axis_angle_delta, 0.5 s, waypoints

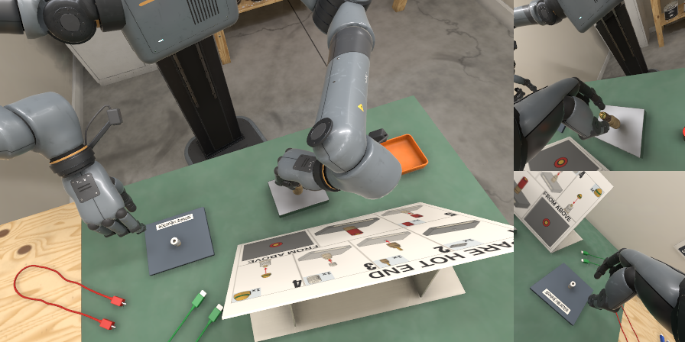R 482 -302 148, 5 -1 -100, 100 -8 5, 20, tips 17 21 124, 26 71 125, 6 44 75, -13 40 67. L 563 20 87, -6 -3 -100, 88 47 -7, 12, tips 17 -26 124, 25 -66 125, 6 -44 74, -13 -40 67. Base. Camera 782 -133 653, -45 14 -88, 50 86 -11

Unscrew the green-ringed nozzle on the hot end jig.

right position: 0.0 0.2 0.1; gripper: 2.0; thumb: 0.0 0.0 0.0; index: 0.0 -0.1 0.0; middle: 0.0 0.0 0.0; ring: 0.0 0.0 0.0
left position: -0.1 0.0 0.0; rotation: 0.31 0.04 -0.95 1.6; gripper: 0.9; thumb: 0.0 -0.4 0.0; index: -0.1 0.4 0.0; middle: 0.0 -0.1 -0.1; ring: 0.0 0.0 0.0
base: 0.0 0.0 0.0
